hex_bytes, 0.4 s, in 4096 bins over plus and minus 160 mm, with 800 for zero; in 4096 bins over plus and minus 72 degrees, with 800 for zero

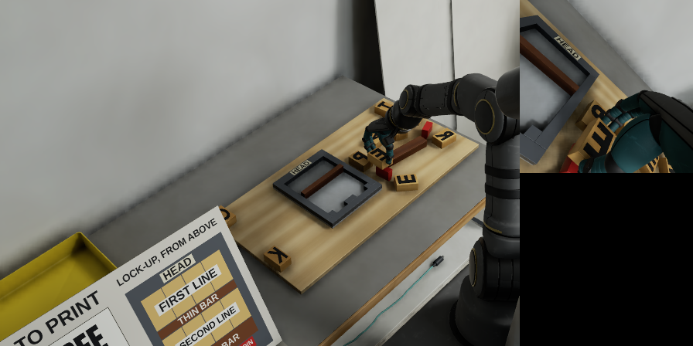R 186 1006 1153, 4 100 -5, -58 6 81, 45, tips 13 8 105, 18 66 105, 3 66 105. Base. Camera 1082, -6 67 74, 100 9 0

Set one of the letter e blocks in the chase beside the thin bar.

D34A8E7F38617F578EA00800800800800800800800800800800800800
